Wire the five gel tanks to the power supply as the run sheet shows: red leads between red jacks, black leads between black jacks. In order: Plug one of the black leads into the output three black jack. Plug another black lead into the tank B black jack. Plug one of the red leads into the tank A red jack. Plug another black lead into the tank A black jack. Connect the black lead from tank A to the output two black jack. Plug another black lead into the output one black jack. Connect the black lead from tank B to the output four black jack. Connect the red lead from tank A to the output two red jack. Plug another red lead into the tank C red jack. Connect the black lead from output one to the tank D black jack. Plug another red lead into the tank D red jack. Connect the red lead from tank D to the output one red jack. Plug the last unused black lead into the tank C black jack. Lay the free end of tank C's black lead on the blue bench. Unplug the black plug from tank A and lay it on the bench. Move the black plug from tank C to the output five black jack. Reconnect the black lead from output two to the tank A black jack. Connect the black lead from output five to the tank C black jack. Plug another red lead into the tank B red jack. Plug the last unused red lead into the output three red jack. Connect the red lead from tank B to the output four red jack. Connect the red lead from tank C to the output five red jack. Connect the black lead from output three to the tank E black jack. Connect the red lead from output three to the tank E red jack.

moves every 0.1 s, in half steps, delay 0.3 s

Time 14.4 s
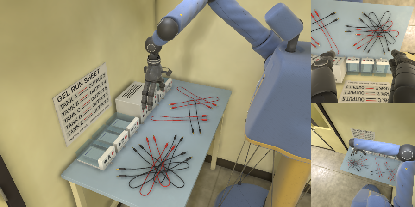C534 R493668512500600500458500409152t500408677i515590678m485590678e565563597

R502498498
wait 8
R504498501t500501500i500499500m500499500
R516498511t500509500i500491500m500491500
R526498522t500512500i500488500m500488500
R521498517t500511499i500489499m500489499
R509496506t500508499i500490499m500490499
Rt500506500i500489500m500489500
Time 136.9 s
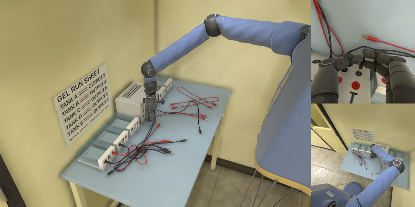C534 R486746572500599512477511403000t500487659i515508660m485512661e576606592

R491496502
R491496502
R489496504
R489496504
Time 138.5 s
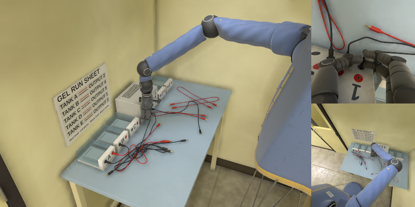C534 R480746575500599512478511403000t500488659i515509660m485512661e572606589

hold
Rm500493497
Rt500504498i500498499m500494498
Rt500499498i500502499m500499498
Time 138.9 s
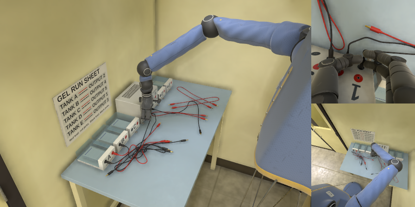C534 R480746575500599511478511403000t500488659i515509660m485512661e572606590

Rt500491500i500511500m500508499
Rt500485500i500516500m500510499
R500496498i500515501m500513500
R501496496
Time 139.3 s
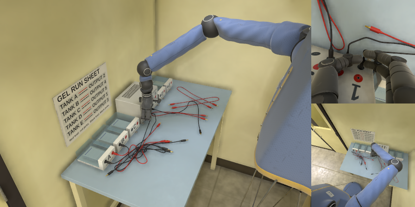C534 R481746575500599511478511403002t500487658i515510660m485513660e572606590

Rt500497500
Ri500501500
Rt500499501
Rt500499500
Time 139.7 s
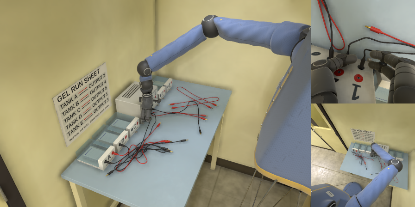C534 R480745575500599511478511403030t500473659i515526660m485526660e572606590

R501494496
R501474494
R501452484
R494450450500494500500t500501500
R485462413500486500500e469484481
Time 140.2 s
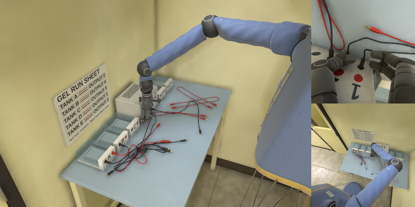C534 R481745575500599512478511403033t500472659i515527660m485527660e572606590

R485478387498472498500e455490470
R489490373496458497500e455496468
R492496368496446499500e457496469
R496498369496438499500e456498466
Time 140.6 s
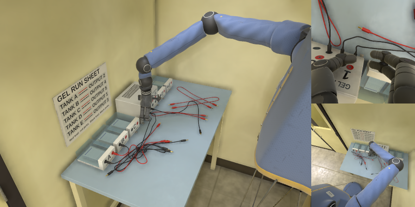C534 R479736564499599511483511402032t500472658i515527660m485527660e570601589

R495496366495432497500e449498459
R490496369495428497500e443494451
R471498374495426497500e435492440
R451498382495426495500
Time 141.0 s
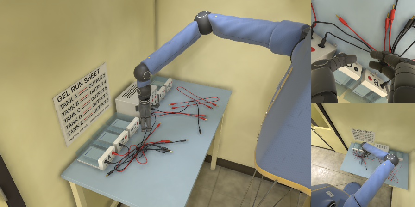C534 R476735536496600508522509403032t500472658i515527660m485527660e560599582

R428496391497430495500
R417500399497432495500
R410496402498436498500e417492389
R411496404498444498500e420494382
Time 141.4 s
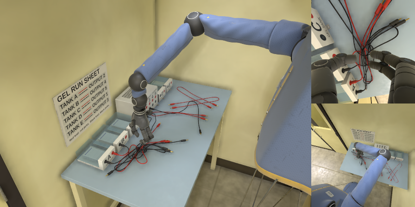C534 R470735508496600503572504430032t500472658i515527660m485527660e545597568

R417496407500458498500e432504382
R424502413500470500500e443516388
R444520425500484502500e458530408
R465536444
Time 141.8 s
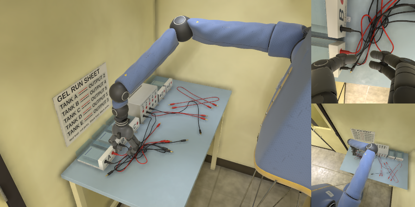C534 R450736486500600500596500472032t500472658i515527660m485527660e527595543

R484542468
R496536489
R502522498
hold
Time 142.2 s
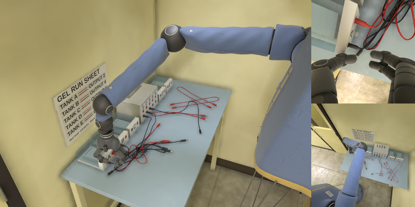C534 R437740470501600500599499487032t500472658i515527660m485527660e517600522

R502498498
hold
hold
R496520489500504500500
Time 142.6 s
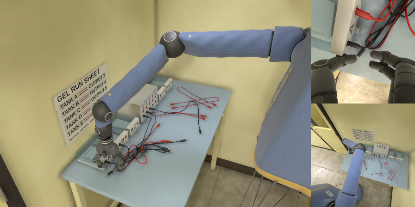C534 R436745469500600500599500486032t500472658i515527660m485527660e516604520

R491540484500508498500
R493544484
R495534493
R501518496
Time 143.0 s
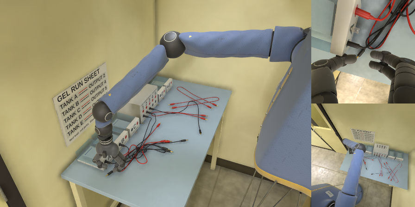C534 R436747468500600500599500485032t500472658i515527660m485527660e516606519

hold
R502498500
hold
hold
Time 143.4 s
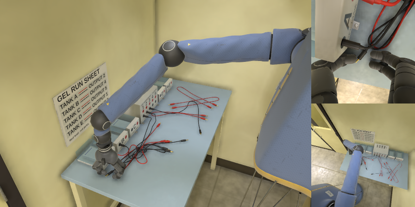C534 R434755466501600500598499483032t500472658i515527660m485527660e515612514

hold
Rt500505500i500495500m500495500
hold
Ri500495500m500495500
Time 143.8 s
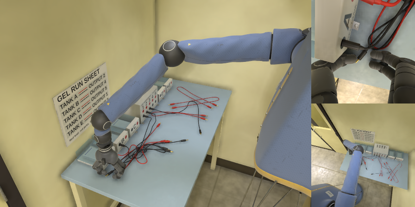C534 R435755466501600500598499483032t500472658i515527660m485527660e515612514

Rt500503500i500495500m500495500
Ri500495500m500495500
Rt500503500i500495500m500495500
Rt500503500i500494500m500495500
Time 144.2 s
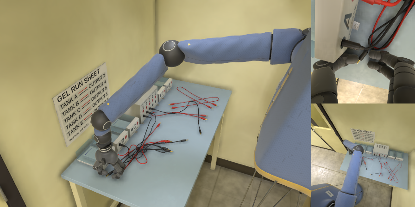C534 R434755466501600500598499483023t500477658i515522660m485522660e515612514

Rt500504500i500494500m500495500
Rt500499500i500500499m500495500
Rm500495500
Rm500495500
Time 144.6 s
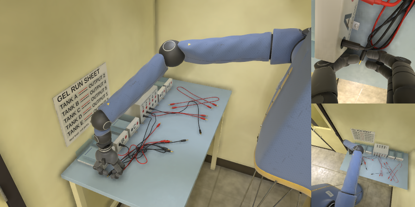C534 R434755466501600500598499483014t500480659i515517661m485516660e515612514

Rm500495500
Rt500503499i500498500m500500499
Rt500506498i500496499m500499498
Rt500506500i500495500m500498500
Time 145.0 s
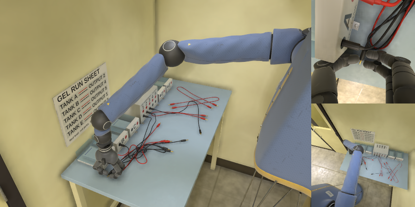C534 R434755466501600500598499483012t500479659i515516660m485510660e515612514

Rt500501500i500500501m500500501
Rt500501499i500499499m500499500
R502498498t500503498i500497498m500498498
Rm500497498
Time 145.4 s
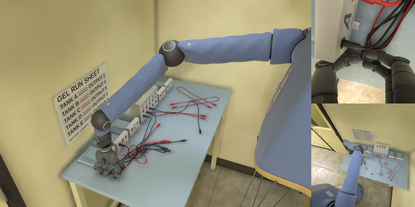C534 R435755466501600500598499483006t500483658i515514660m485508659e515612514

Rt500505498i500495498m500496498
Rt500504499
Rm500497500
hold
